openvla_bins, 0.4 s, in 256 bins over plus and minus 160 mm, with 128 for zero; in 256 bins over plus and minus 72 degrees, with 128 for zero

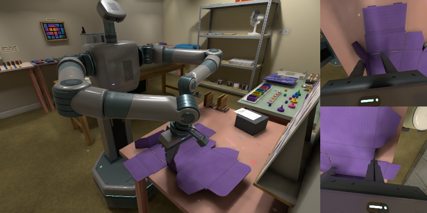R 39 205 638, -14 76 64, -79 30 -53, 2. L 115 135 856, -4 93 36, 65 30 -70, 54. Base. Camera 524, -3 -89 -45

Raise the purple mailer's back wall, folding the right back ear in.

117 121 140 97 139 107 0 128 128 128 128 128 128 110 128 128 128
